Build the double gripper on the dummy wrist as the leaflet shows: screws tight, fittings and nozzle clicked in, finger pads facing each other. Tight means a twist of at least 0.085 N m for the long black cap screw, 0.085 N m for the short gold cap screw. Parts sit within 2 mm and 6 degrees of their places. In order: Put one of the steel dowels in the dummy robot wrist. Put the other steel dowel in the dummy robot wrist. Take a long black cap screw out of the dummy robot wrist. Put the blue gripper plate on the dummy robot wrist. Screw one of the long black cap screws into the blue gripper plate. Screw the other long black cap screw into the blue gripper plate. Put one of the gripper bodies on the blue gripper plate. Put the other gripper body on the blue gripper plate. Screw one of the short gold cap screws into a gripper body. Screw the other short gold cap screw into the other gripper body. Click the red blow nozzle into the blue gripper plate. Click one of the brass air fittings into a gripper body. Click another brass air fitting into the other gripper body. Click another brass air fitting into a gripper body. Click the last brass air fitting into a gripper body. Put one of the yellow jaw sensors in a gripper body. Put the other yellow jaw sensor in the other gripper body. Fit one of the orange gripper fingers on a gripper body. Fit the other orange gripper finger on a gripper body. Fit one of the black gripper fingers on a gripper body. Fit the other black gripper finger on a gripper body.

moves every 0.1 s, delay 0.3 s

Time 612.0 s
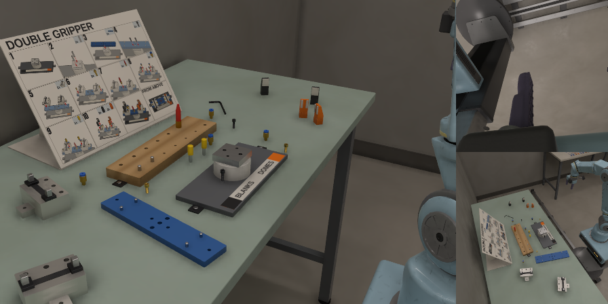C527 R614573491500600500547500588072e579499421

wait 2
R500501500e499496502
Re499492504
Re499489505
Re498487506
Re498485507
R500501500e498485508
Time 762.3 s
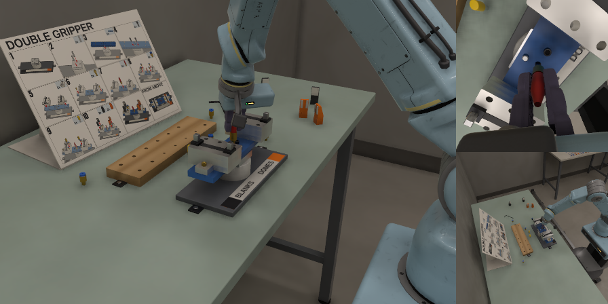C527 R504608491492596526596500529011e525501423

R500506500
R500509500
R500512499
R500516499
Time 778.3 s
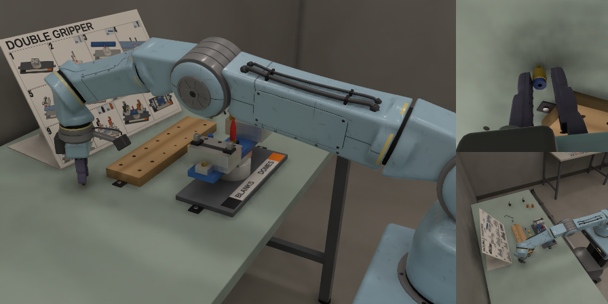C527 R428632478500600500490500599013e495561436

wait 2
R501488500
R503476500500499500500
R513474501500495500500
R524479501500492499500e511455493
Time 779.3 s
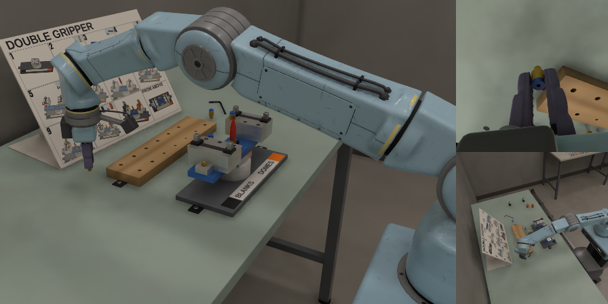C527 R434623478500600500483500599012e498547434

R551477502500484499500
R552476503500484499500
R551476502500484499500
R552476503500483500500
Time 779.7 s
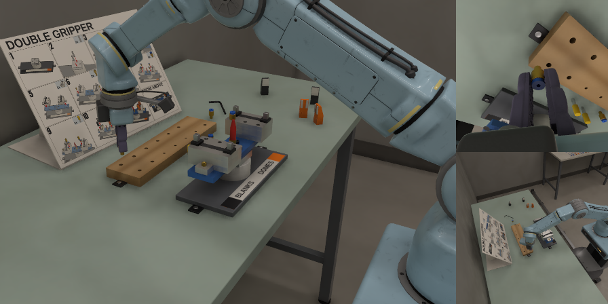C527 R456612479499600500460500592012e513519434

R551478503500484500500
R547483503500485499500
R540490502500487499500
R525505501499492500500
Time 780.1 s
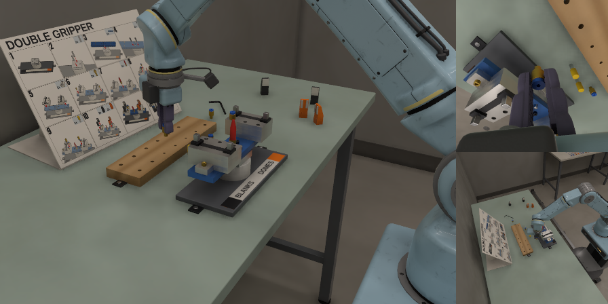C527 R476603480500600500441499581012e525506434

R511518501
R501517501
hold
hold
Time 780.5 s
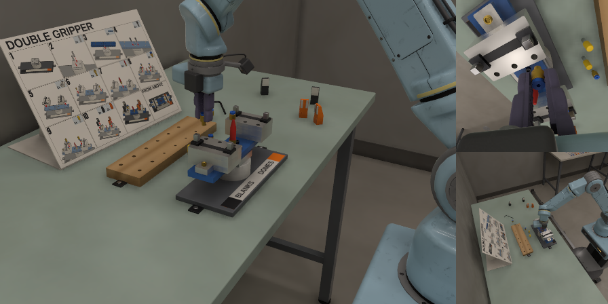C527 R494600481500600500427500568012e537499435

R500500500
hold
R500502499
R500504499
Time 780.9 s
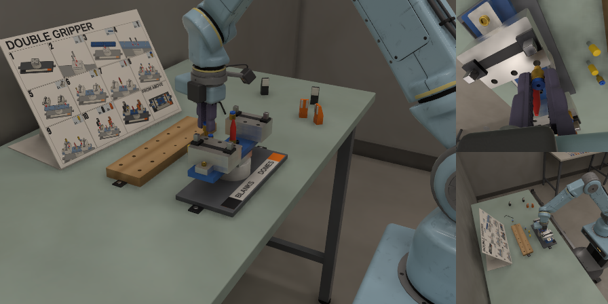C527 R493603481500600500427500568012e536500436

R500507500
R500508500
R500505500
hold
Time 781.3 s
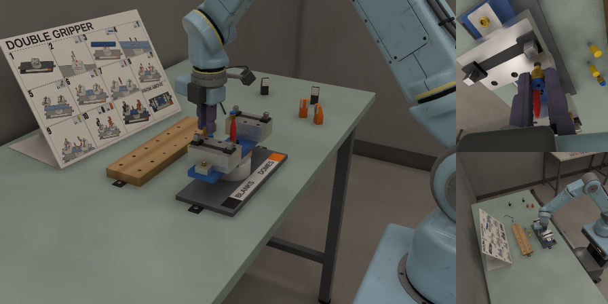C527 R493605481500600500427500568012e536501437

R500500500
hold
R500501500
R500504500
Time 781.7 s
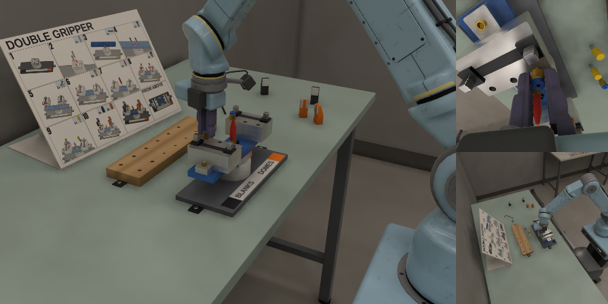C527 R494607481500600500427500568012e535501437

R500508500
R499507500
hold
hold
R500502500
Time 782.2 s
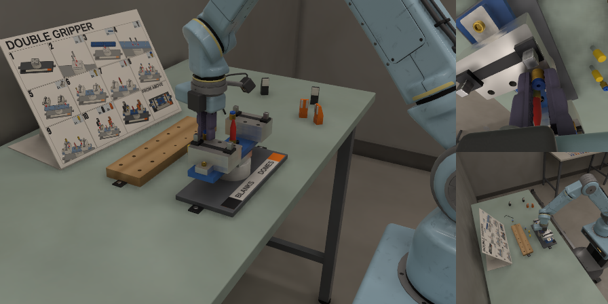C527 R494608481500600500427500568012e535502438

R500499500
hold
hold
R499499500500500500515
R499499500500500500507
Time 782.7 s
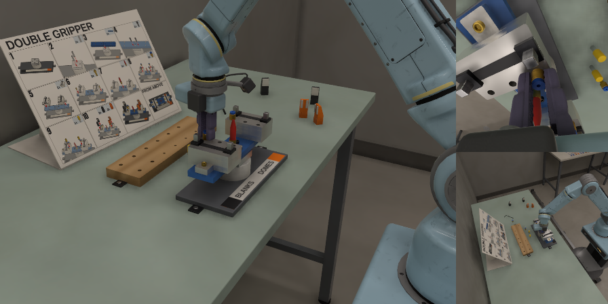C527 R494608481500600500427500568012e535502438

hold
hold
hold
hold
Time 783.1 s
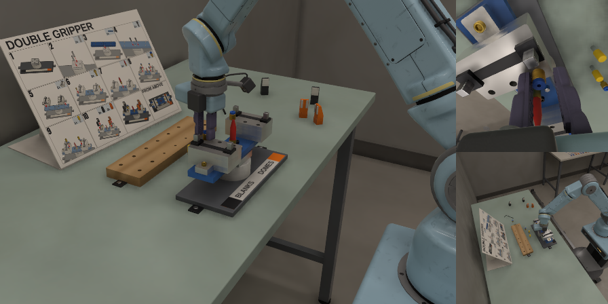C527 R494608481500600500427500568019e535502438

R500498500
R500495500e499497494
R500489500e501495492
R500484499e505493493
R500481500
R499481501
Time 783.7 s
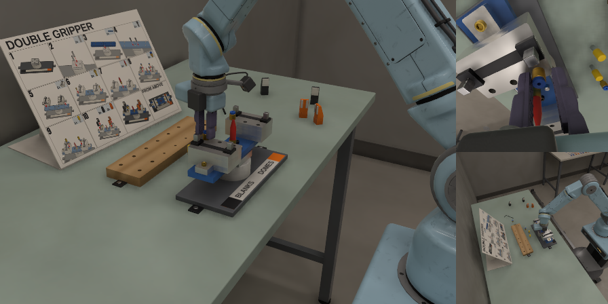C527 R494607481500600500427500568019e534501437

R499489501
hold
hold
R500500500
